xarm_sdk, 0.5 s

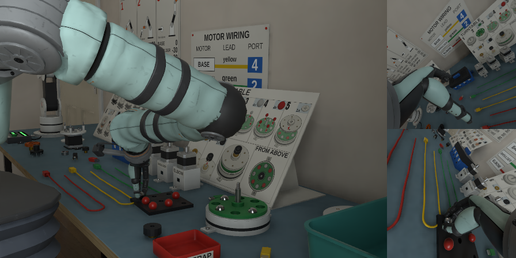R 467 12 23, 0 0 -100, 85 52 0, 12, tips 13 27 104, 21 50 105, 5 52 105. L 479 293 364, -1 0 -100, -100 0 1, 81, tips 13 10 103, 18 -89 104, 3 -90 105. Base. Camera -202 -724 339, 76 64 -16, 64 -76 0
right.set_servo_cartesian([467.2, 12.2, 22.6, -179.9, -0.2, 121.4])
right.set_gripper_position(123)
right.move_thumb(12.8, 26.7, 104.3)
right.move_index(20.6, 49.9, 105.3)
right.move_middle(5.3, 51.9, 105.0)
left.set_servo_cartesian([478.8, 292.9, 364.3, 179.7, -0.1, -90.0])
left.set_gripper_position(850)
left.move_thumb(12.7, 10.3, 103.3)
left.move_index(17.8, -89.0, 104.3)
left.move_middle(3.4, -89.5, 105.2)
base.move(0.0, 0.0, 0.0)

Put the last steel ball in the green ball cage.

right.set_servo_cartesian([504.5, -52.2, 77.6, -179.9, 0.0, 121.0])
right.set_gripper_position(0)
right.move_thumb(13.7, 34.2, 102.5)
right.move_index(19.0, 46.0, 104.3)
right.move_middle(5.3, 47.9, 104.0)
left.set_servo_cartesian([478.9, 292.8, 364.4, 179.7, -0.1, -89.9])
